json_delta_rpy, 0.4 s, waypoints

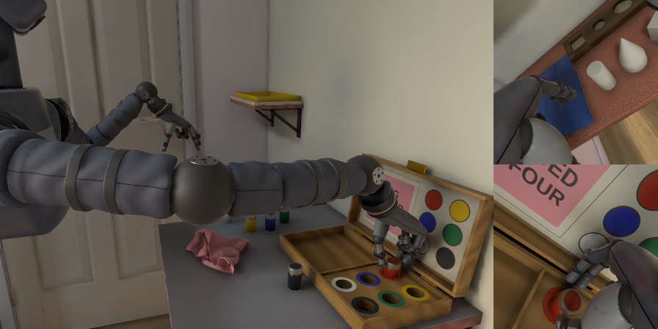R 784 -265 839, 0 0 -100, 100 0 0, 38, tips 15 20 124, 24 73 125, 6 74 125, -10 40 59, -22 40 53. L 431 430 950, 0 0 -100, -100 0 0, 96, tips 15 12 123, 23 -106 124, 6 -106 125, -10 -40 67, -21 -39 60. Base. Camera 307 -790 1216, 28 92 -26, 96 -29 0

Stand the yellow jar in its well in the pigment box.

{"right": {"position": {"x": 0.2, "y": 0.1, "z": 10.7}, "rotation": {"roll": 0.0, "pitch": 0.0, "yaw": 1.0}, "thumb": {"thumb_x": 0.1, "thumb_y": 0.2, "thumb_z": 0.0}, "index": {"index_x": 0.0, "index_y": 0.5, "index_z": 0.0}, "middle": {"middle_x": 0.0, "middle_y": 1.0, "middle_z": 0.2}, "ring": {"ring_x": 0.0, "ring_y": 0.1, "ring_z": 4.2}, "little": {"little_x": 1.0, "little_y": -1.0, "little_z": 6.0}}, "left": {"position": {"x": 0.0, "y": 0.1, "z": -0.1}, "thumb": {"thumb_x": 0.0, "thumb_y": -0.3, "thumb_z": 0.1}, "index": {"index_x": -0.1, "index_y": -0.1, "index_z": 0.0}, "middle": {"middle_x": 0.1, "middle_y": 0.0, "middle_z": 0.0}, "ring": {"ring_x": -0.1, "ring_y": -0.1, "ring_z": -0.3}, "little": {"little_x": -0.4, "little_y": -0.2, "little_z": 0.3}}, "base": {"forward": 0.1, "left": 0.0, "turn_left": 0.0}}
